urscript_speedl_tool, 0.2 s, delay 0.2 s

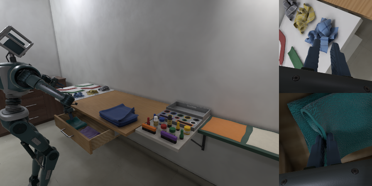R -684 656 1322, 18 98 -1, 74 -14 -66, 6. L -915 410 1676, 67 58 47, -19 74 -64, 20. Base. Camera 1403, 0 29 96, 100 1 0

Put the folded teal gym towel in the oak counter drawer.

speedl(in_tool([0.004, -0.025, 0.032, 0.13, 0.01, 0.01]), a=5) # right
rq_move(243) # right
speedl(in_tool([0.000, 0.000, 0.000, 0.00, 0.00, 0.00]), a=5) # left
rq_move(209) # left
set_base([0.000, 0.000, 0.00])
